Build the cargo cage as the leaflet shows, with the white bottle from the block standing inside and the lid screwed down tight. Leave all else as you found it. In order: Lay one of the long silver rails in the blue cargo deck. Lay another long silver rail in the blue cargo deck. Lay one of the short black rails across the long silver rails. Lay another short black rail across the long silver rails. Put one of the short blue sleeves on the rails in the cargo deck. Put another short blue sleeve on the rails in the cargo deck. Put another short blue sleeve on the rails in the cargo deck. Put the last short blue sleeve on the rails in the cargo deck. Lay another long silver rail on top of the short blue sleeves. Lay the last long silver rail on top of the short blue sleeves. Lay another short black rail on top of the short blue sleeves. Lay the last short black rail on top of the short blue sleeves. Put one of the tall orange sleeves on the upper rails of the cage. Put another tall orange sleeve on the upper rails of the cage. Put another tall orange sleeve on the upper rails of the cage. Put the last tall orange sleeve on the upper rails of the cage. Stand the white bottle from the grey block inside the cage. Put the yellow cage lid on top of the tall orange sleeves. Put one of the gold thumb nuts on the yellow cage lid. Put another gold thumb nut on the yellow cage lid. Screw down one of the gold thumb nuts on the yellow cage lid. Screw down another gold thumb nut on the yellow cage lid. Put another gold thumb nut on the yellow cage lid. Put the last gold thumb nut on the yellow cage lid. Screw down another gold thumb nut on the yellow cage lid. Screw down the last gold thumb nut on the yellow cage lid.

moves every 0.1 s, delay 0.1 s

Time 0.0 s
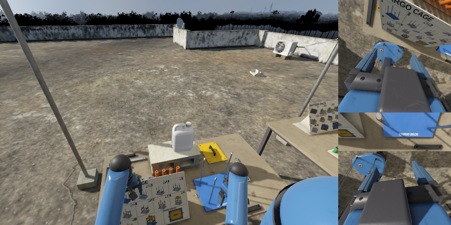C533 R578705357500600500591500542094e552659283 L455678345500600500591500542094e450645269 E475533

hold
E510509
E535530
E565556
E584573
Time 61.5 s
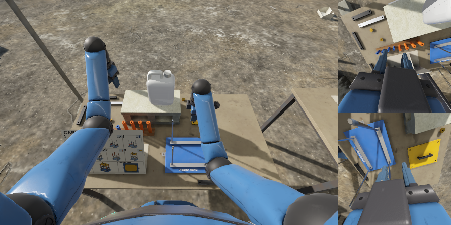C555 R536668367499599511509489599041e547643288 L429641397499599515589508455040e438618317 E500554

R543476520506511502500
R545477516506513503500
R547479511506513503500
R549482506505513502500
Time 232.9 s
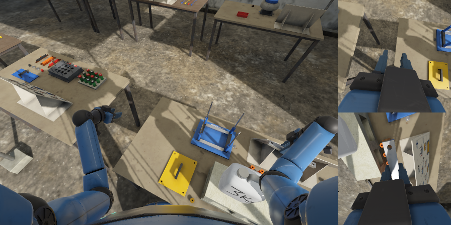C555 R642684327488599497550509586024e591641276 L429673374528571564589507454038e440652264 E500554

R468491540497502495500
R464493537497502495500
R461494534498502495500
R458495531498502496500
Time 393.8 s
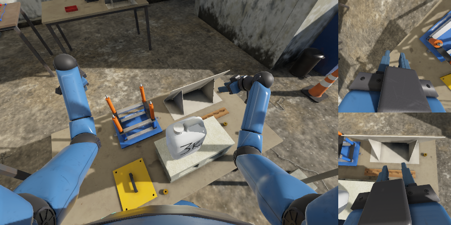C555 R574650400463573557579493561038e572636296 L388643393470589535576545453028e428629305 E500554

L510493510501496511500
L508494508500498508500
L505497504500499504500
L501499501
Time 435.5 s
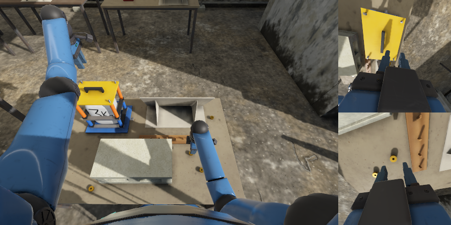C555 R535709336500600500508500600045e552653258 L394620410496599513501487599028e420585329 E500554

hold
hold
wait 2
R500505500
R500512499
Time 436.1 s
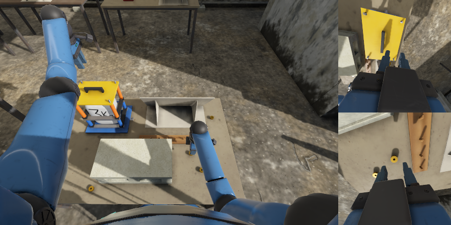C555 R535710336500600500508500600045e552653258 L394620410496599513501487599028e420585329 E500554

R500517499501500501500
R499520499
R500522499
R500521499
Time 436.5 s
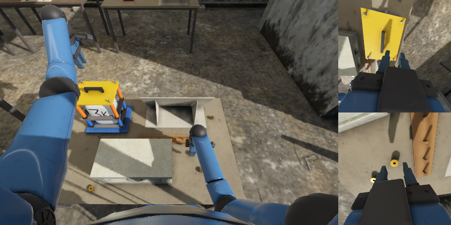C555 R534718335499600500508500600045e552653257 L394620410496599513501487599028e420585329 E500554

R500518500
R500515500
R500510500
R500506500
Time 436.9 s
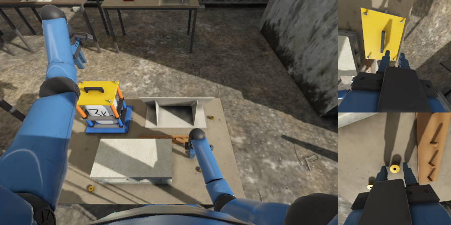C555 R535726335499600500508500600045e552653258 L394620409496599513501487599028e420585329 E500554

R500503500
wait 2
R500499500500500500460
R500499499500500500460
R500500500500500500460
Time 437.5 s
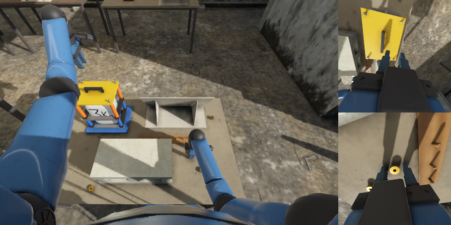C555 R535727335499600500508500600045e552653258 L394620410496599513501487599028e420585329 E500554

R500500500500500500460
hold
hold
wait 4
R500490499
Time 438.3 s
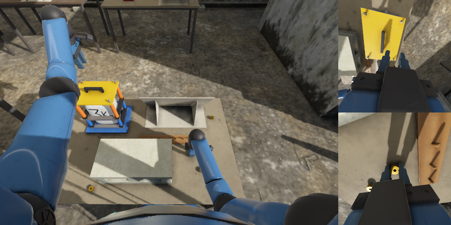C555 R535727335499600501508500600024e552653258 L394620410496599513501487599028e420585329 E500554

R501479500
R504470501499501499500
R510467501499503499500
R526476503499508500500
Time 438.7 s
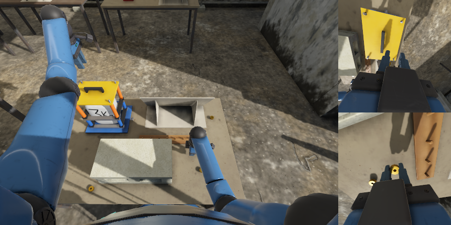C555 R535719335500600500508500600024e552653257 L394620410496599513501487599028e420585329 E500554

R542488505500513500500
R549496505500515500500
R551499502500515500500
R551500499500516499500
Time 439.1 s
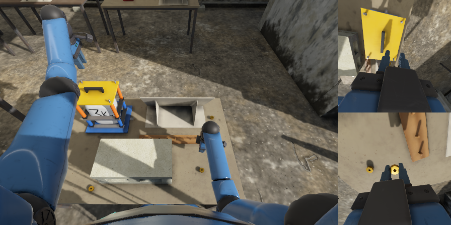C555 R551712337499600500525500597024e555653257 L394620410496599513501487599028e420585329 E500554

R550500495500516499500
R550500492500516499500
R549500490500515499500
R545500488500514499500
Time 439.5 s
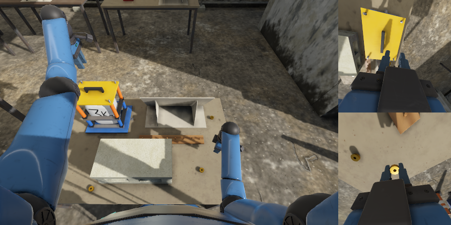C555 R573712336499600500547500588024e558653257 L394620409496599513501487599028e420585329 E500554

R539500487500513499500
R531500488499510499500
R523500491499507500500
R513500495500504500500
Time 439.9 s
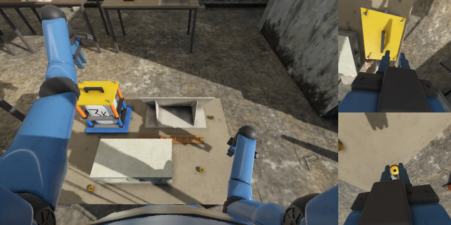C555 R590712330500600500563500578024e560653256 L394620410496599513501487599028e420585329 E500554

hold
hold
hold
B497498500
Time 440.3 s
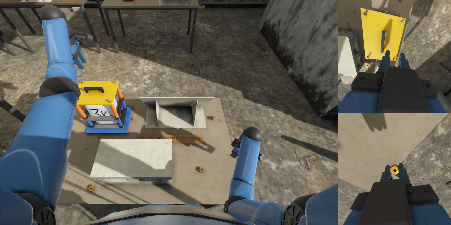C555 R594712329500600500566500575024e561653256 L394620409496599513501487599028e420585329 E500554

B487492500
B475484500
B467479500
B464477500
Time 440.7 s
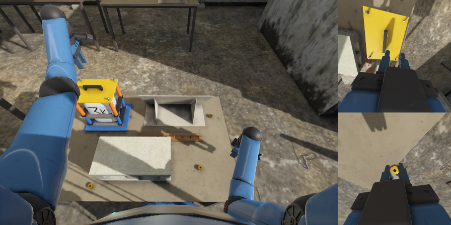C555 R594712328500600499566501575024e562653254 L394622409496599512500488599028e422584326 E500554

B467479500
B478486500
B491494500
hold
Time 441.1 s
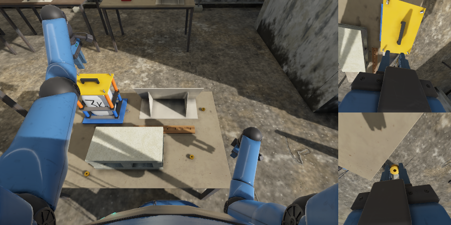C554 R593712331499600501566500575024e559654258 L393619410495599513501487599028e419585331 E500554

hold
hold
hold
hold
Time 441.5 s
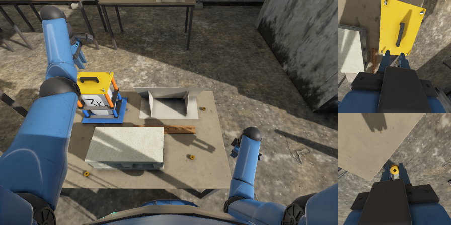C555 R594712328500600499566500575024e562653254 L394622409496599512500488599028e421584327 E500554

hold
hold
hold
hold
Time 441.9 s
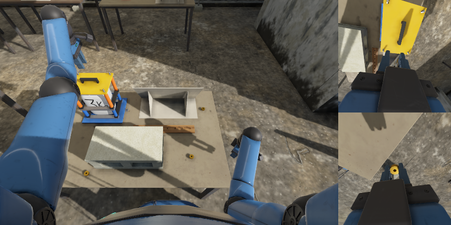C555 R593712330500600500566500575024e560653257 L394620410495599513501487599028e419585330 E500554

L508506497498501500517
L518510493496502500500
L524515492494502500500
L526518492493502501500
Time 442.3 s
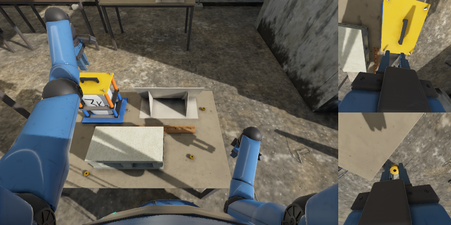C555 R594712329500600500566500575024e561653256 L398623408496599509502491600034e422587329 E500554

L530523490492503501500
L534526488491503500500
L537527486491503500500
L540527485492503500500
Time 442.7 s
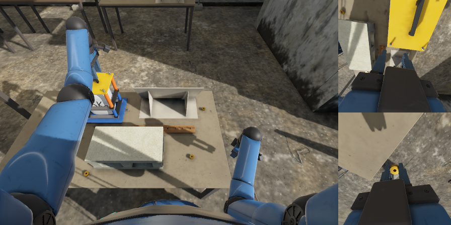C555 R593712329500600500566500575024e560653256 L408631405495600500505501600045e429593329 E500554

L541527485493503500500
L541527485495503500500
L541528487497503500500
L542528488498503500500
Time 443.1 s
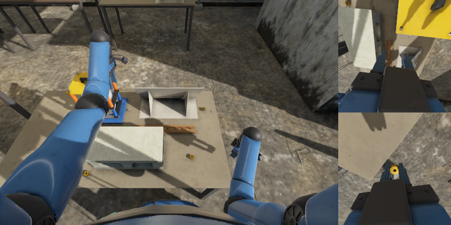C555 R593712329500600500566500575024e560653257 L428645398495599488511513599045e439602327 E500554

L542526487499503499500
L542524485500504499500
L542523484500505500500
L543523482499506500500
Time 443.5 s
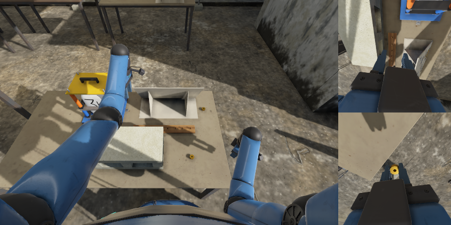C555 R593712329500600500566500575024e561653256 L447657392494599487516514598045e449613321 E500554

L543521481499506500500
L542520480499507501500
L541519479499507502500
L541519477499507503500
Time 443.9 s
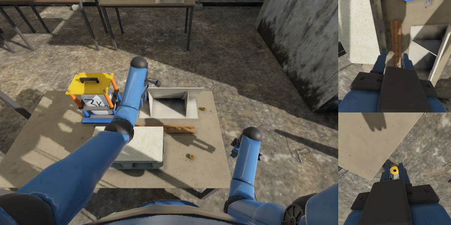C555 R593712329500600500566500575024e560653256 L466667384492599486525515596045e458621314 E500554

L540518475499507504500
L539517473499507503500
L538517472500506503500
L537518471501505502500
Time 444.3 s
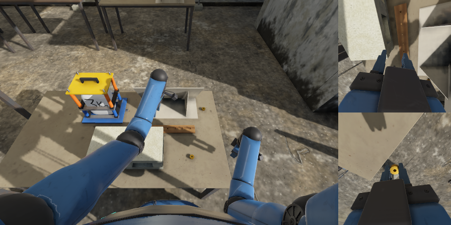C555 R593712329500600500566500575024e560653256 L484675373485598486534518592045e467628306 E500554

L538519474503505500500
L540521477505506497500
L541523479506507495500
L541523479506508494500
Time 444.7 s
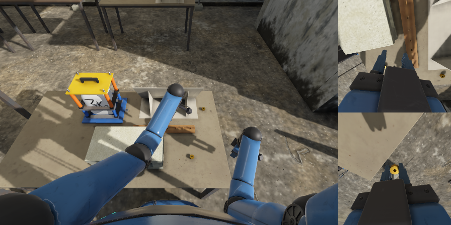C555 R593712329500600500566500575024e560653257 L501683362484598492542514590045e474634296 E500554

L539524476505509494500
L536524474503510494500
L533524472501511494500
L530523471500511495500
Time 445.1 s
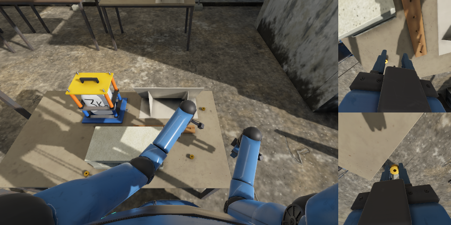C555 R593712329500600500566500575024e560653256 L518694351492600501555504584045e477639286 E500554

L525521472500511496500
L520518475500510497500
L515516477499509498500
L513513480499508498500
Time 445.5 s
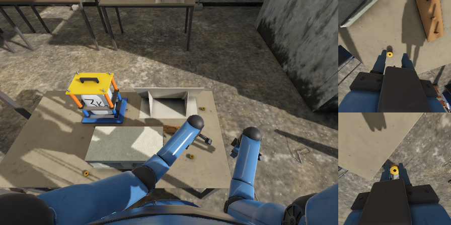C555 R593712329500600500566500575024e560653257 L529704339497600502568500573045e478642279 E500554

L510511484499506498500
L507508488499504499500
L504505492499503499500
L502503495
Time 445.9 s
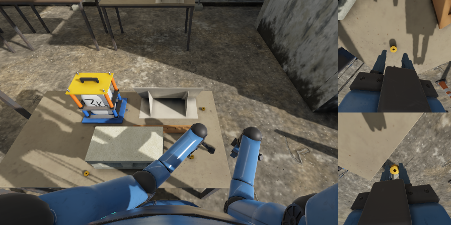C555 R593712329500600500566500575024e560653257 L534709332500600500575500567045e478643275 E500554

L501501498
hold
hold
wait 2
L500505500
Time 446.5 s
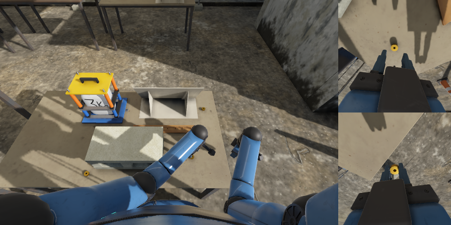C555 R593712329500600500566500575024e560653256 L535710331500600500575500566045e478644275 E500554

L501511499
L501516498500501500500
L501520498
L501522499
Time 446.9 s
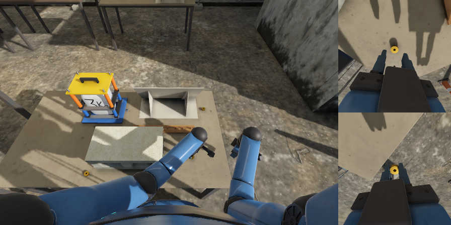C555 R593712329500600500566500575024e560653257 L535715330500600500576500565045e478643275 E500554

L501521500
L500518500
L500515499
L500510500
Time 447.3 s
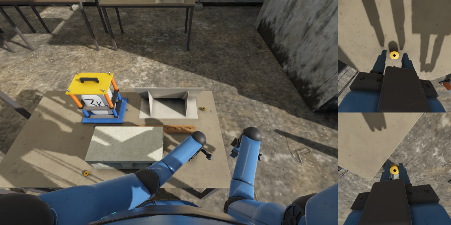C555 R593712329500600500566500575024e560653256 L535723330500600500576500565045e480642277 E500554

L500506500
hold
hold
L500500500500500501460
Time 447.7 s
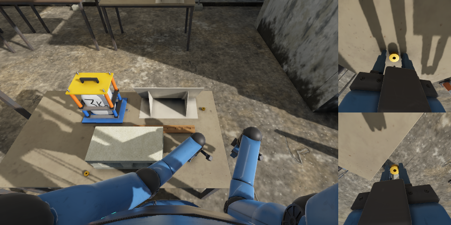C555 R593712329500600500566500575024e560653256 L535726330500600500576500565045e481641278 E500554

L500500500500500501460
L500500500500500500460
hold
L500500500500500500468
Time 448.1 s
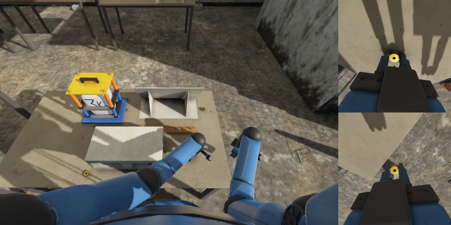C555 R593712329500600500566500575024e560653256 L535727330500600500576500565027e481641278 E500554

hold
hold
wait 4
R502491505503500499500 L500489499
R505482511506500497500 L500478500
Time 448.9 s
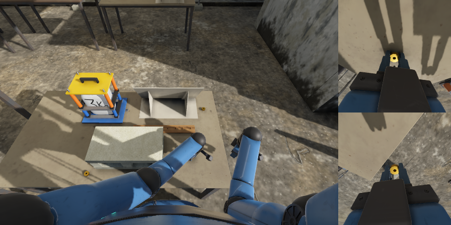C555 R594711329500600500566500575024e560653256 L535726330499600500576501565026e482641278 E500554

R507473515508500496500 L500469502500499499500
R508467517510500496500 L500462507501497499500
R507470515509500496500 L501461518501493499500
R505478511507500497500 L503462530501490499500
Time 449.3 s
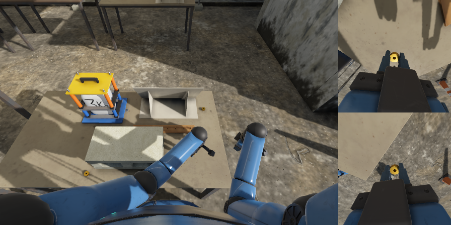C555 R597699336506599513565486574024e561653257 L536712332501600501574498567026e479643276 E500554

R502488506 L502463537501488499500
R501496502501500499500 L500464539502487498500
L499464538502486498500
L497463537502486498500
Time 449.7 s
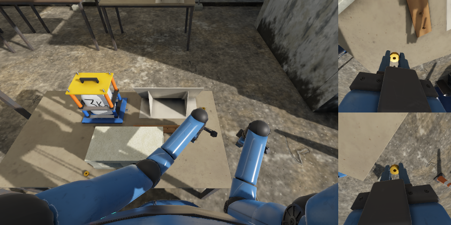C555 R598695338508598518565481574024e560653256 L536696348503600504560495580026e482638284 E500554

L494462536502487498500
L492462536503487498500
L491462535503487498500
L490462534502487498500
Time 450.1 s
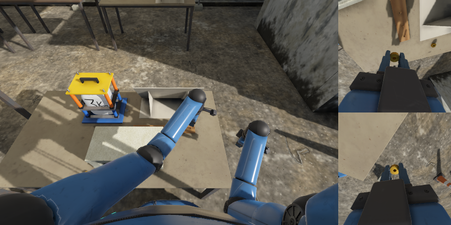C555 R598695338508598518565481574024e560653257 L533679365505600508542490590026e484630294 E500554

L488461533502487498500
L486461532502488498500
L484460530502488498500
L483460529502487498500
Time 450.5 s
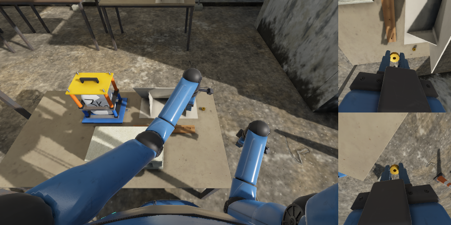C555 R598695338508598518565481574024e560653256 L528662379507599512523487596026e484622304 E500554

L481460528502487498500
L481460526502488498500
L481462523502489498500
L482467520502490498500
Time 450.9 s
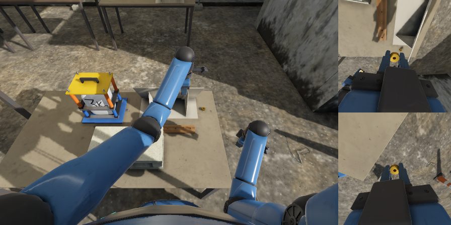C555 R598695338508598518565481574024e560653256 L520644391507598516504484599026e482613313 E500554

L485473515501492498500
L489479511501494499500
L494489505501496500500
L498497501
